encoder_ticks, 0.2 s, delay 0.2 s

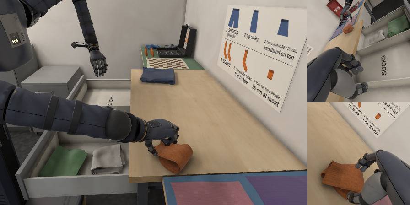R joints 65 59 -86 68 140 -22 -66, 665 -366 219, 31 19 -93, 79 49 37, 56, tips 15 11 124, 24 82 126, 6 82 125, -10 40 66, -21 39 60. L joints -45 133 -11 123 59 32 13, 373 248 245, 10 -24 -97, -37 89 -26, 25, tips 15 -26 125, 21 -67 126, 4 -67 126, -13 -67 122, -27 -70 109. Torso joints 758. Base. Camera 567 -874 624, 11 89 -45, 99 -10 4
2789,2719,1073,2826,3646,1793,1298,56,15,11,124,24,82,126,6,82,125,-10,40,66,-21,39,60,1541,3560,1921,3446,2719,2407,2194,25,15,-26,125,21,-67,126,4,-67,126,-13,-67,122,-27,-70,109,758,0,0,2048

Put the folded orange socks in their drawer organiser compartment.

2744,2643,1181,2673,3627,1647,1218,56,15,12,124,24,83,125,6,82,125,-10,40,66,-21,39,60,1538,3559,1922,3446,2719,2406,2192,26,15,-26,124,21,-67,126,4,-67,126,-13,-67,122,-27,-70,109,759,0,0,2048
